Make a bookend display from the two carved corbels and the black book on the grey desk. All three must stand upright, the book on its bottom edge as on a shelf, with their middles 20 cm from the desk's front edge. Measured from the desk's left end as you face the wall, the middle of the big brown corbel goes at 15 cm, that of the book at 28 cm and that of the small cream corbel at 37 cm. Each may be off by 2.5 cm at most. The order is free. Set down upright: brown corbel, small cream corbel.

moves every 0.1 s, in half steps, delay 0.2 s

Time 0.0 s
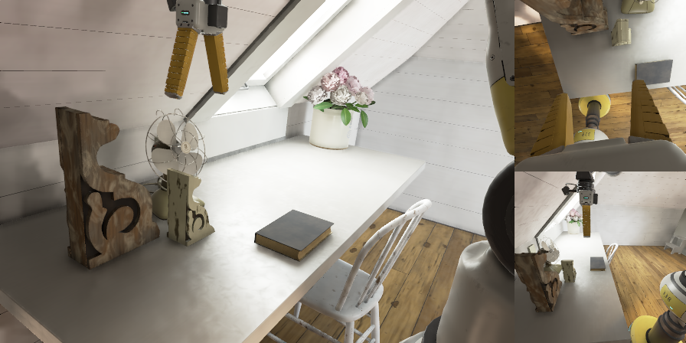C518 R473523431500600500551500586111e543439348

hold
R500504500
R500516500e500514500
R500530500e500532500
R500542500e500544500
R500550500e500546502
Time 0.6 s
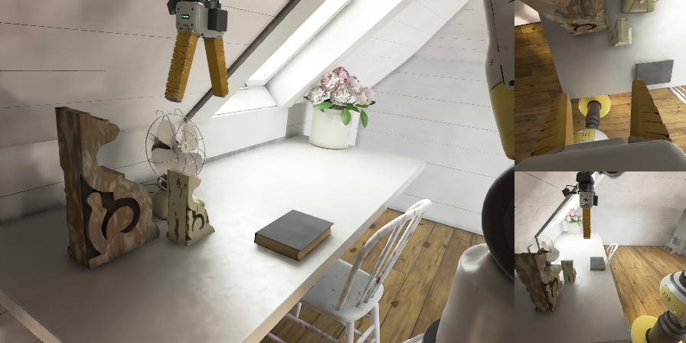C518 R473526431500600500551500586111e543439348

R500552500e498544502
R500548500e500542502
R500540500e500540500
R500538500e500540500
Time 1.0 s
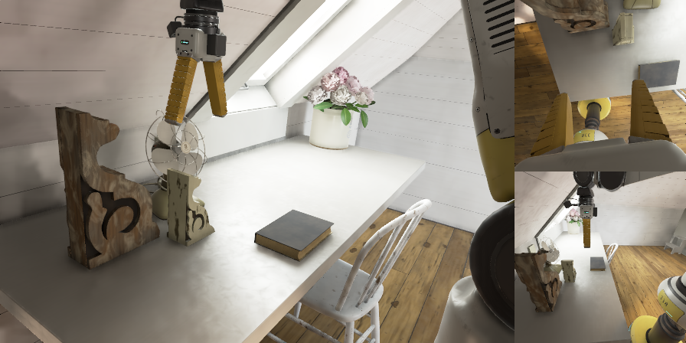C518 R473536431500600500551500586111e543449348

R500540500e500540500
R500540500e500540500
R500540500e500542500
R500540500e500542500
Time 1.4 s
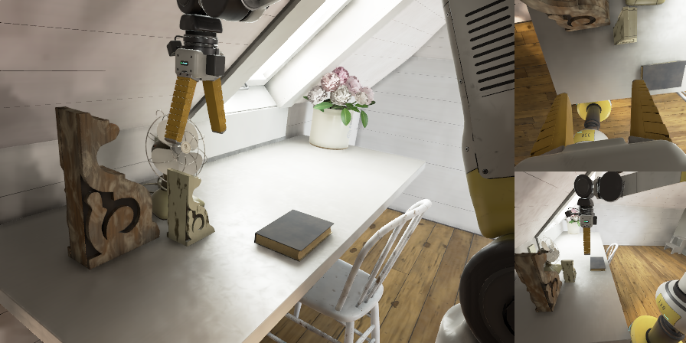C518 R473545431500600500551500586111e543458348

R500538500e500542500
R500526500e502538498
R500512500
hold
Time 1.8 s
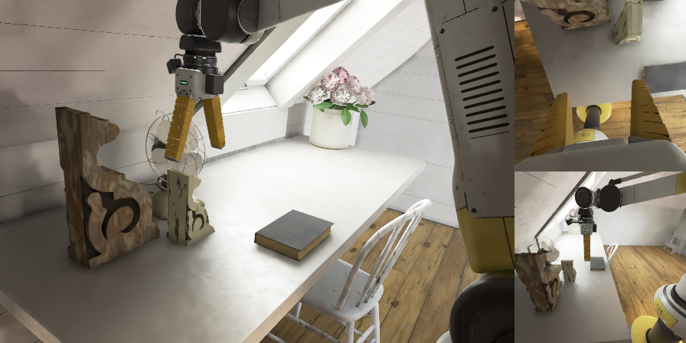C518 R473553431500600500551500586111e543466348

hold
hold
hold
R492502500503500505500
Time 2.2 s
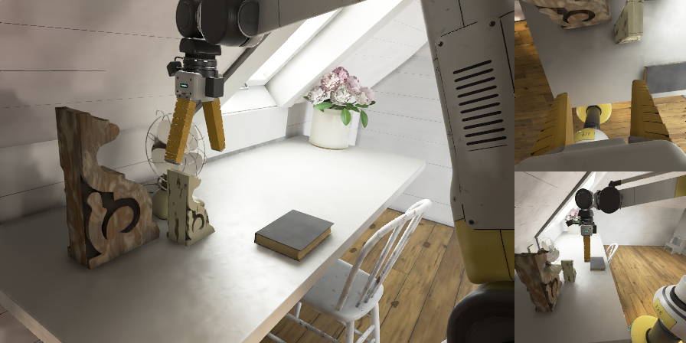C518 R473554431500600500551500586111e543469348

R482502498508500512495
R470502498512502519500
R464502496517502526491
R458504497518500530500
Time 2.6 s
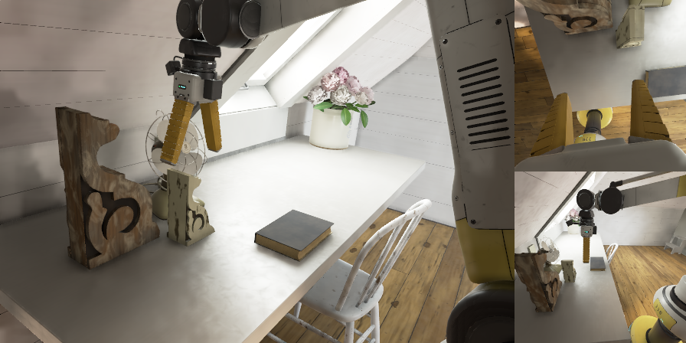C518 R471554431494600504551500586111e544468346

R456504497520500531488
R453504498520502531500
R454504496520502533496
R454502496522502533500
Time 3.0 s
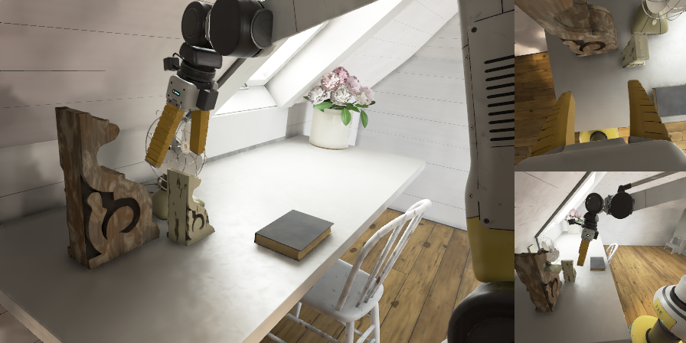C518 R462555431474595517552499585099e549466340

R456502497522502533496
R454502496520500533500
R456502497520500531496
R456502497520502531500
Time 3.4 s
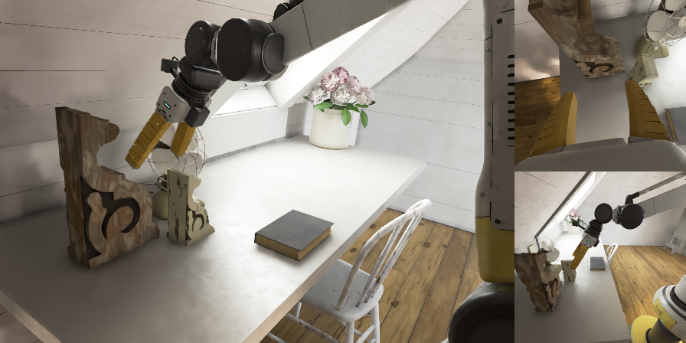C518 R452556430453583531554499584091e552464335

R456502497520502531495
R456502497520500531500
R456502497520500531496
R456502497520502533500
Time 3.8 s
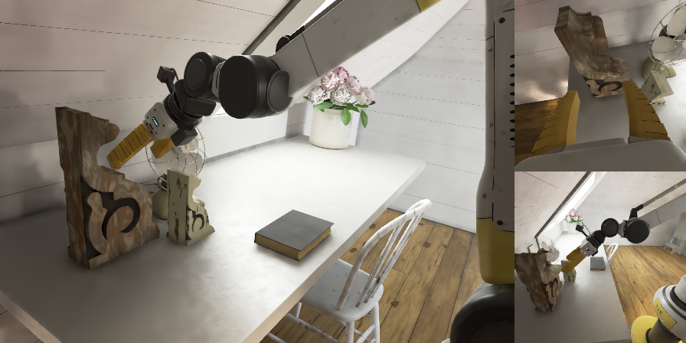C518 R442556429437565542555499584083e551464334

R456502497520502533497
R458502495518500528500
R462500496517500526500
R470500498514500521500
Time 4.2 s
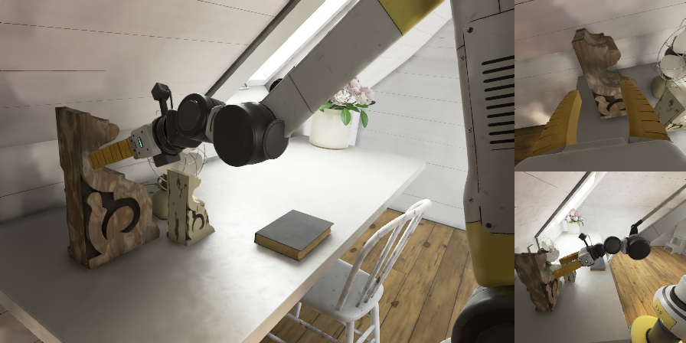C518 R434556429426544550556499583077e545466338

R480500498509500514500
R490500498
R496502499502500502497
hold
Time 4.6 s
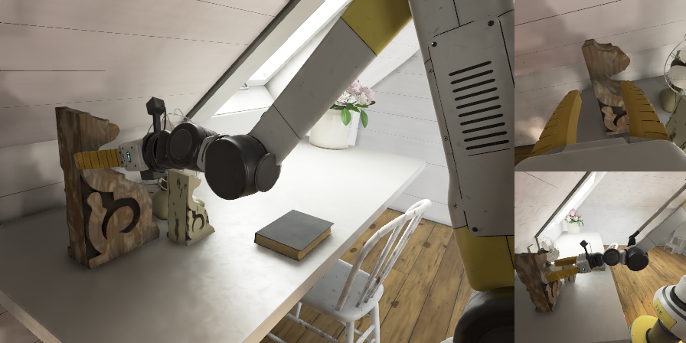C518 R427556428420526554556500583077e538470343

R500500500
hold
hold
hold
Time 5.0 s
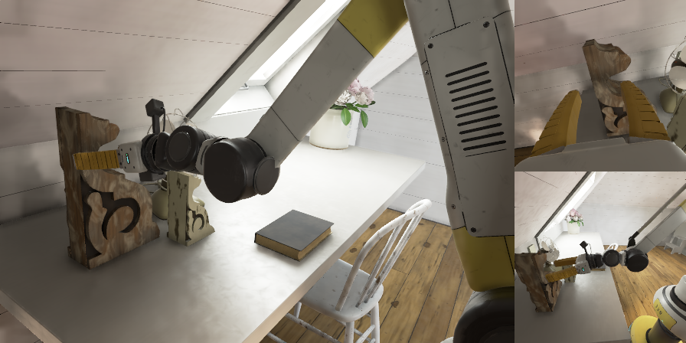C518 R427556428420525554556500583077e537470344

hold
R486504509
R469508522
R454514531
R452516533
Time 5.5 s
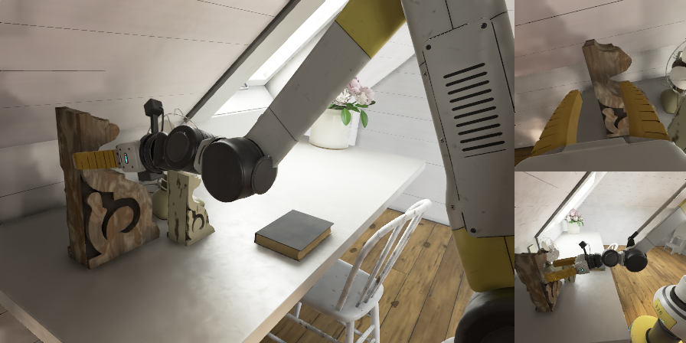C518 R425557429420526554556500583074e536470344

R453516531
R452514533
R457512530
R467512522
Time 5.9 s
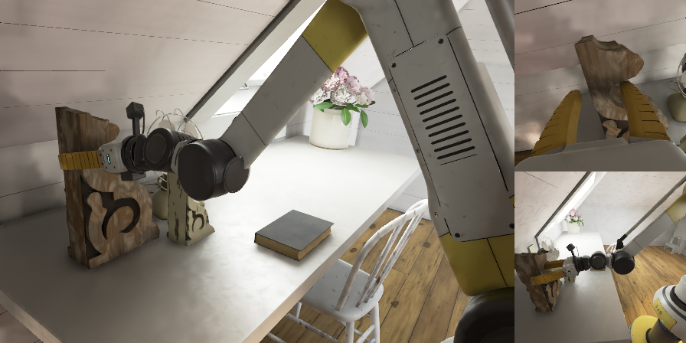C518 R415560436420526554556500583074e529476350

R483506511
R495502505
hold
R500500500
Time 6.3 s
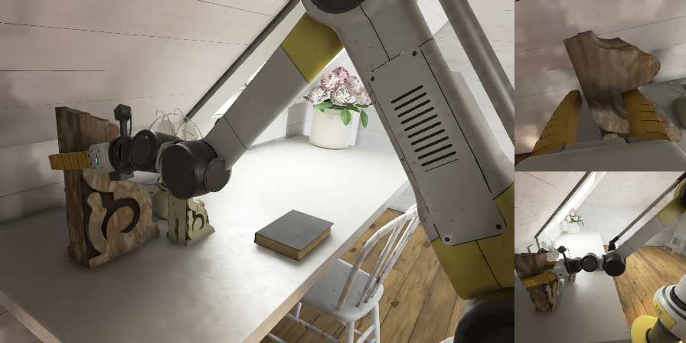C518 R409562440420526554556500583074e524480353

R500500500500500500460
R500500500500500500460
R500500500500500500460
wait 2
R500500500500500500460
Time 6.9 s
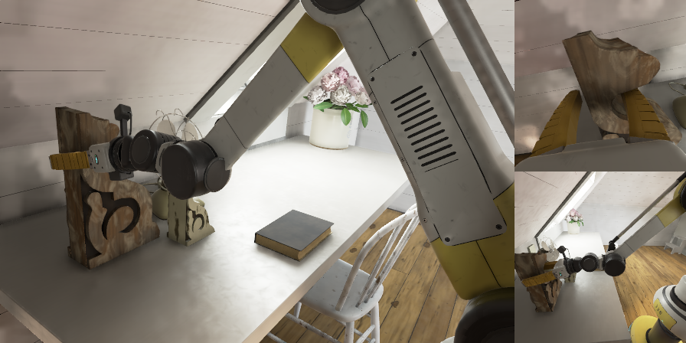C518 R409562440420526554556500583074e524480354

R500500500500500500460
hold
hold
hold
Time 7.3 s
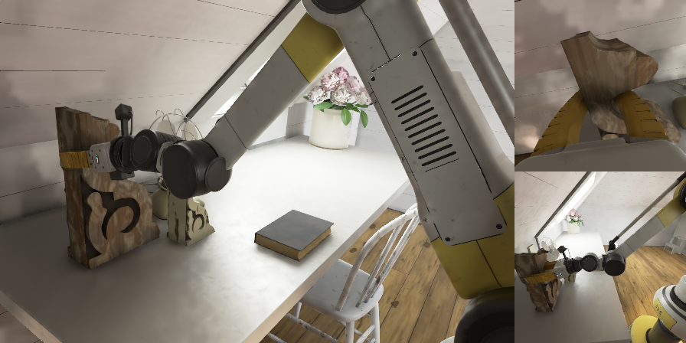C518 R409562440420526554556500583037e524480354

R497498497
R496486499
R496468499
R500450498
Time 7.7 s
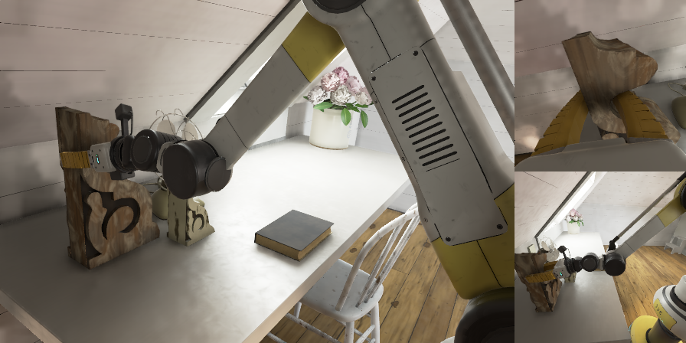C518 R409562440420526554556499583035e524480353

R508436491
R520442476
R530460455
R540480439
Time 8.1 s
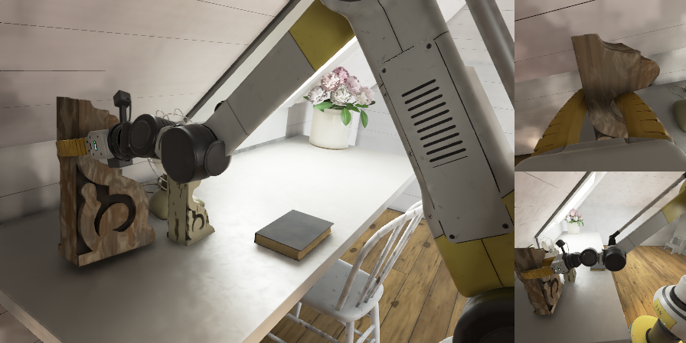C518 R408554440420526554556501583040e528476350

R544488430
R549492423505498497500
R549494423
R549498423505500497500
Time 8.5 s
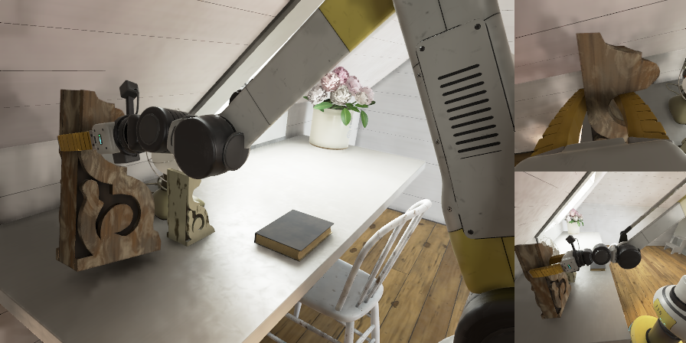C518 R416550428420526554556501583041e536470342

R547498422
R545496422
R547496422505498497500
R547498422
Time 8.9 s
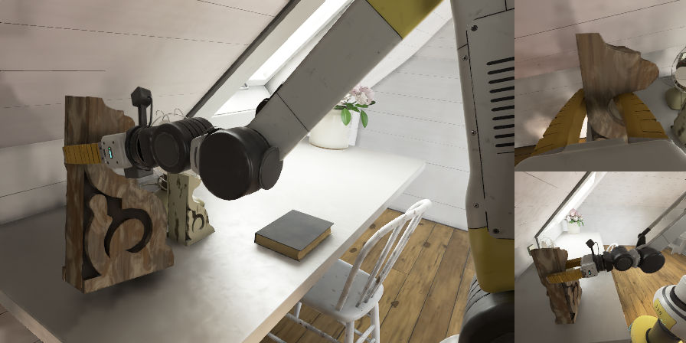C518 R426550412420525555556500583040e544465334

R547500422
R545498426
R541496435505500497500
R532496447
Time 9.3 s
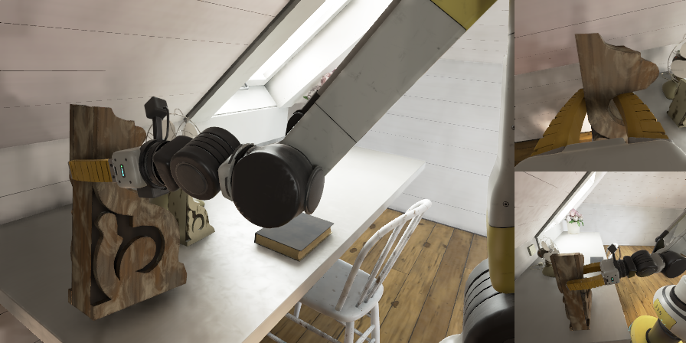C518 R436551396420525555556499583039e553462326

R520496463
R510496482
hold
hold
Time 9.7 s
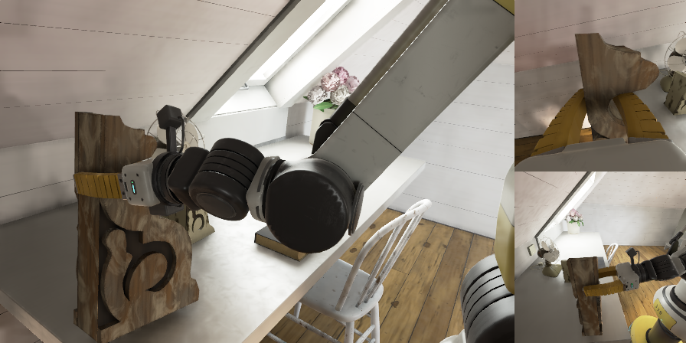C518 R443551385420525555557499582039e560461321

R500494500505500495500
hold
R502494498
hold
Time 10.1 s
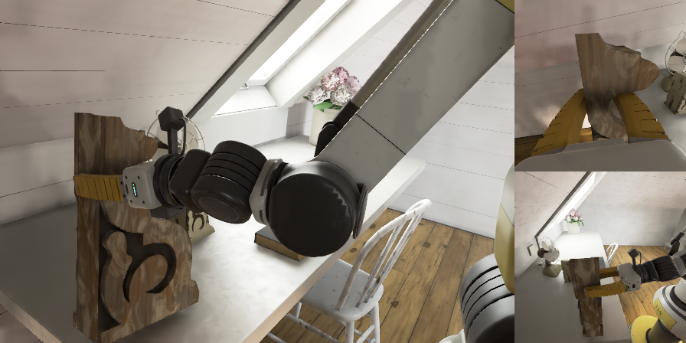C518 R443551384420525555556498583039e560461321

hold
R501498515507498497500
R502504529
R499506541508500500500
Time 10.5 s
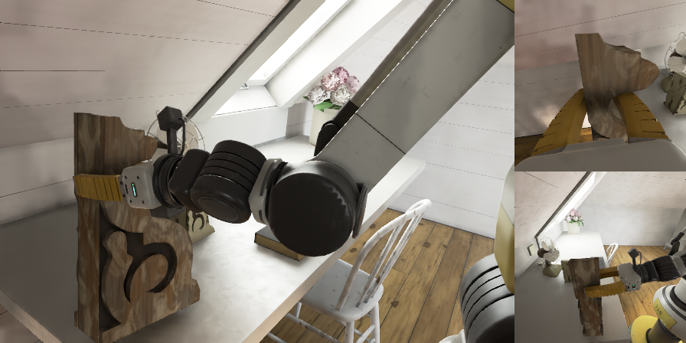C518 R443551384420525555556498583039e560461321

R502506539506502501500
R502510529
R503514515504500499500
R503512495
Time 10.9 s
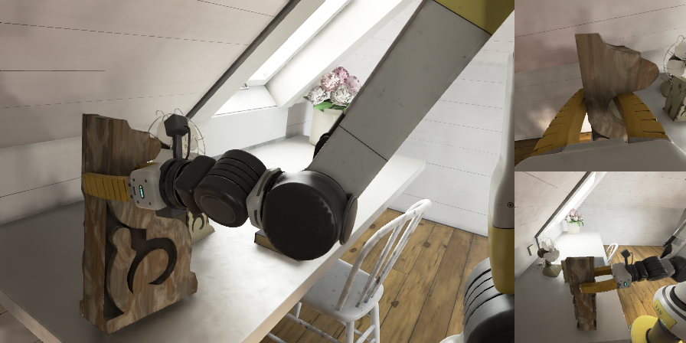C518 R443554392419521555556497583039e552463326

R502510480
R502510474
R499510475
R501510478
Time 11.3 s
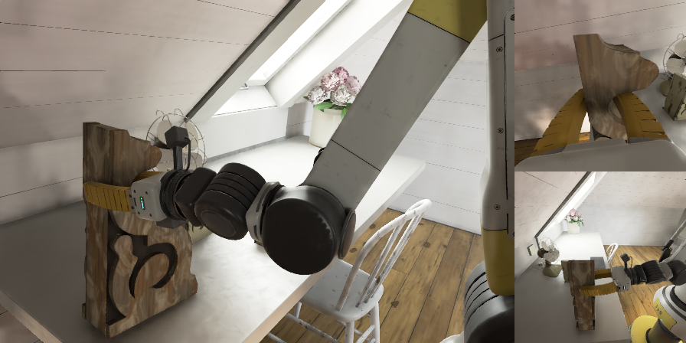C518 R443557392419520555556496583039e547464329

R502510480
R502510480
R499514484498500502540
R502510490498500502540
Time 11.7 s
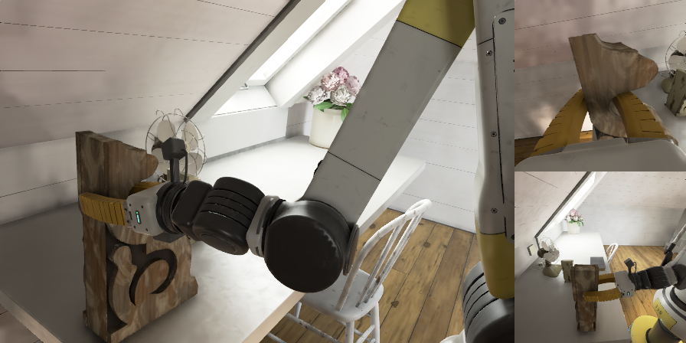C518 R443560386419520555556496583036e544465329

R502506498500500500540
R502506498500500498538
R500506500
hold
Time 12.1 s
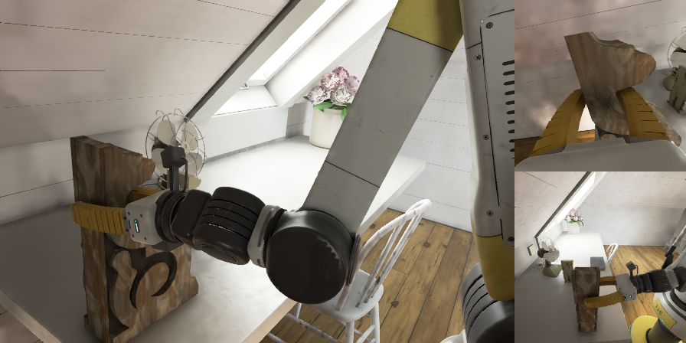C518 R443562385419520555555497583070e540466330

hold
hold
hold
hold
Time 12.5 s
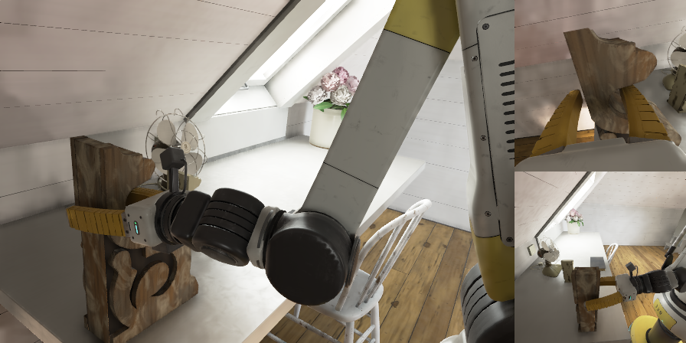C518 R443563385419520555556496583074e540466330

hold
R517500489497500497500
R534498477493500494500
R558496459490500490500
R573496456487502485500
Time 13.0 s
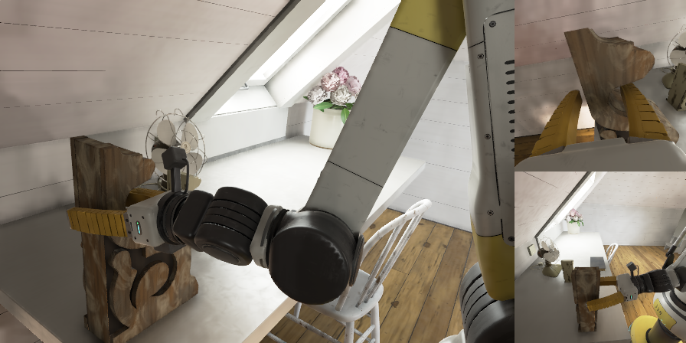C518 R445563383419523555556497583075e541465329

R586496480485502484500
R588498517485500484500
R578502556488500487500
R566502575492500490500
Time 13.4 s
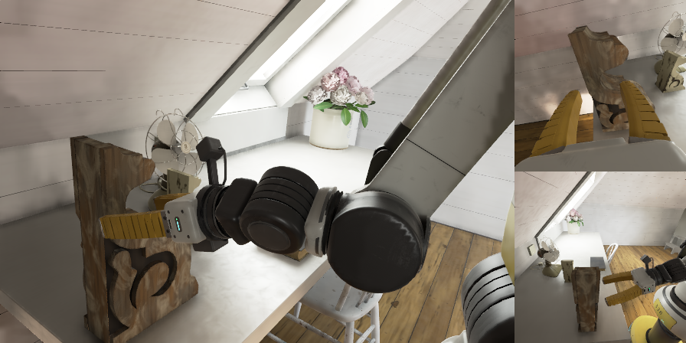C518 R461562378423536553556499583075e565461319

R558502590494500491500
R558500592496502491500
R553500597496502491500
R540504601494502489500
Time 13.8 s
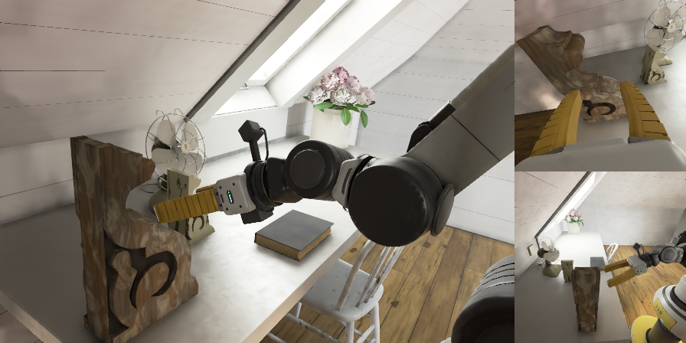C518 R476562394425545549555501583075e577462310

R526510608494502489500
R512512607494504489500
R495514607492504488500
R483516607492502488503
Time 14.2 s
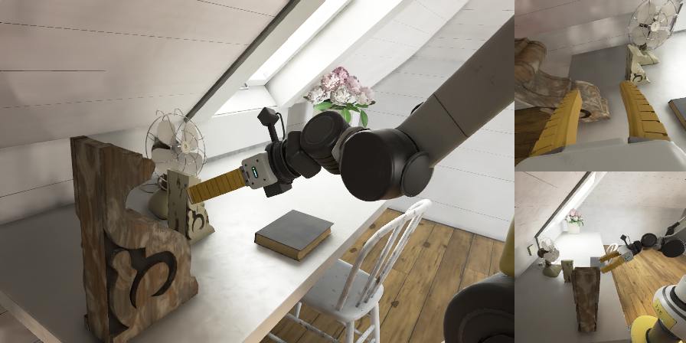C518 R483563412428551547555500583075e570461315

R474518603492502488500
R468518604493502486500
R466518601494502489500
R466516601494502489500
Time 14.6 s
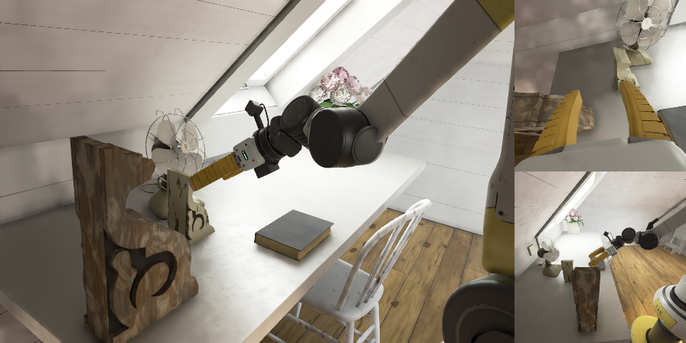C518 R480566434433560544556501583075e561462332

R467514595494502491500
R469514589494500491500
R477512569495500493500
R486508548497502495500
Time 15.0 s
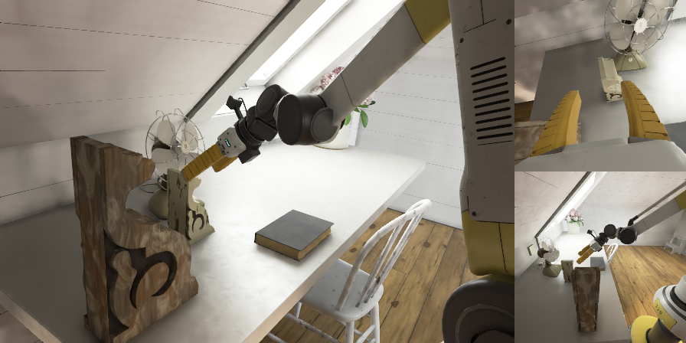C518 R472570458439568541556501583078e552468349

R493502521500502498500
hold
R500500500
hold
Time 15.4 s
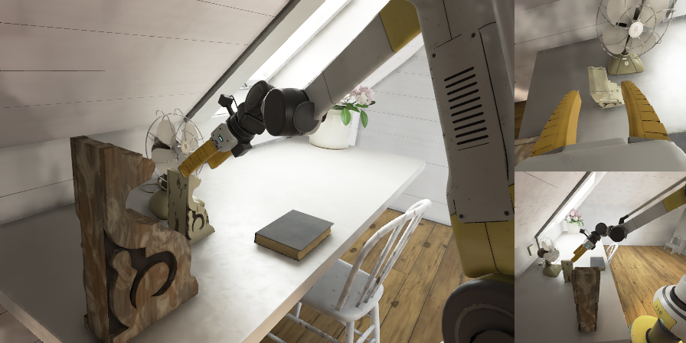C518 R469571467442571540557500582078e548472358

R498502502
R491512504
R481524512
R472532518
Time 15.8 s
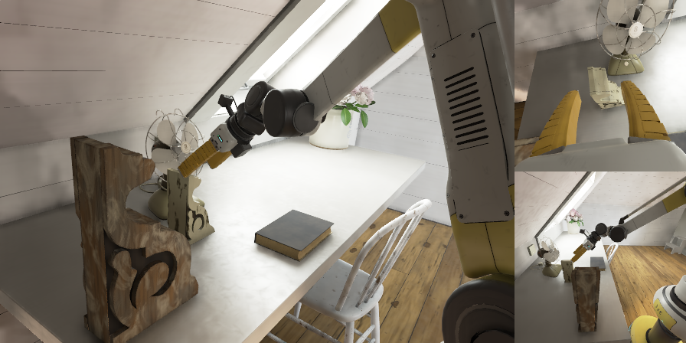C518 R469572467442570540557500582078e548472358

R471534520
R472534518
R473534519
R476530517
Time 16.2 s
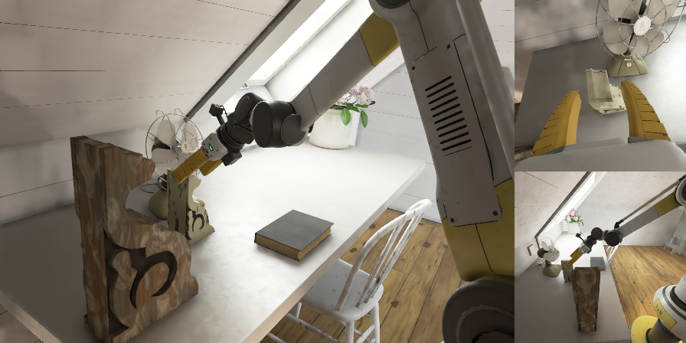C518 R463579471442570540557500582078e544476363

R481524514
R488514508
hold
hold
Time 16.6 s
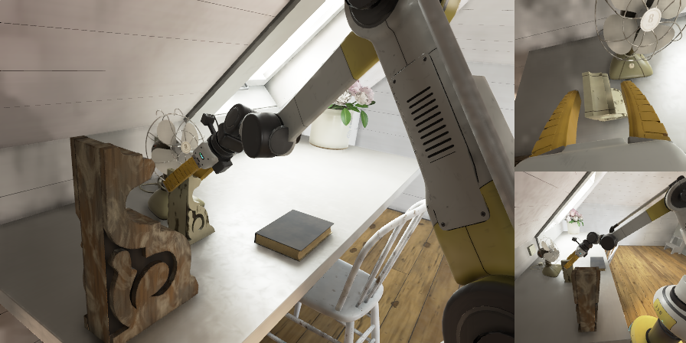C518 R458585474442570540557500582078e540481369

hold
R500500500500500500460
R500500500500500500460
R500500500500500500460
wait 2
R500500500500500500460
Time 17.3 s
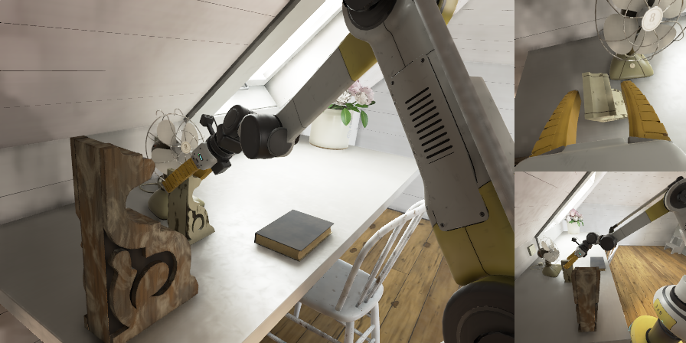C518 R458585474442570540557500582074e539482369

R500500500500500500460
R500500500500500500490
R500500500500500500490
R500500500500500500490
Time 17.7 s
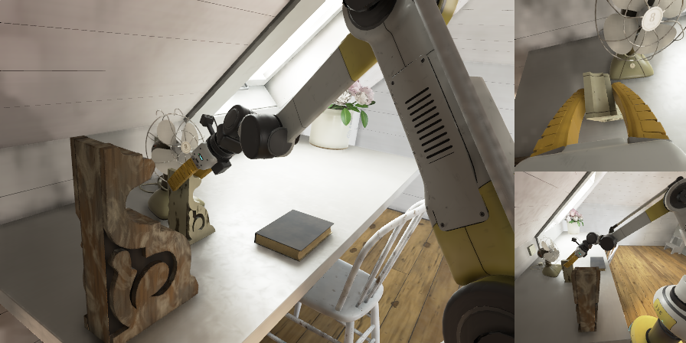C518 R458585474441570540557500582043e539482369

R500496500500500498490
R500480500500500498490
R505464495502500500490
R525464469502500500500
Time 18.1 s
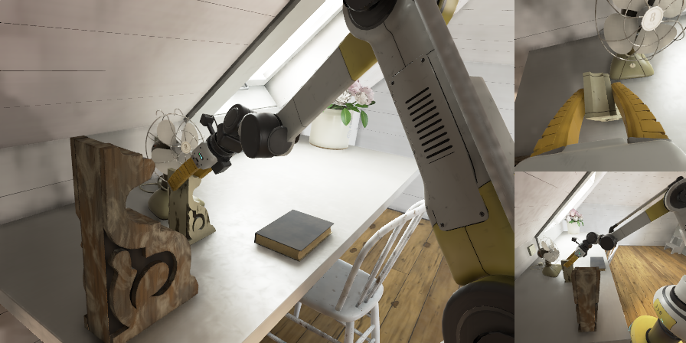C518 R458584474442571540557500583042e540482369

R547474441
R564488422
R569502417
R569508417
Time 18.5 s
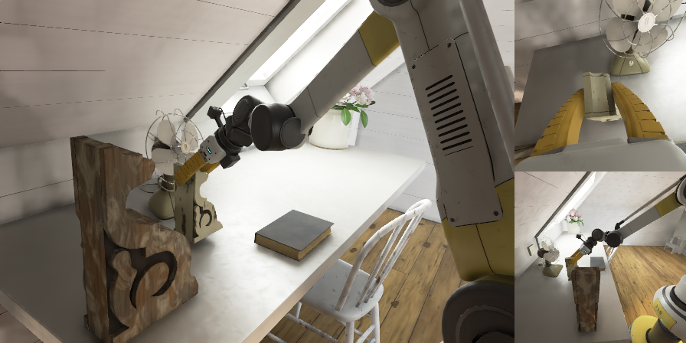C518 R465578466441570540557500582042e544476362

R564506422
R550506437498498498500
R536504455
R519502478
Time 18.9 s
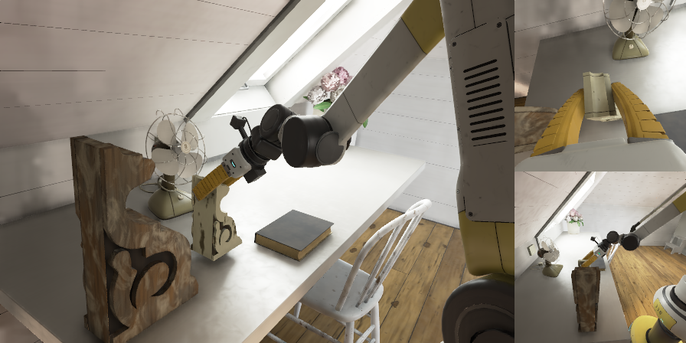C518 R479580449441570540557500582042e551469351

hold
hold
hold
R498510500500498502500
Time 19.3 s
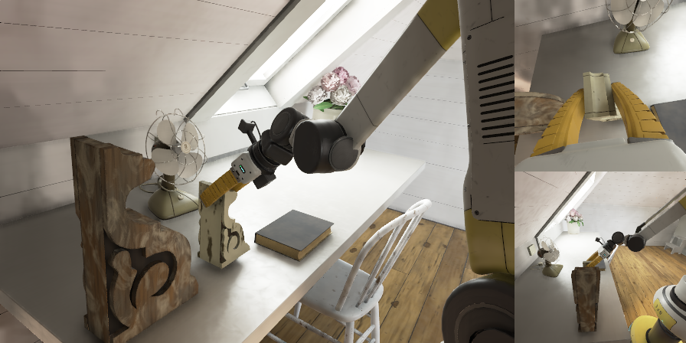C518 R482580445442571539556500583042e554467348

R496520501497496503500
R497522503
R500516500498500500535
R500508498
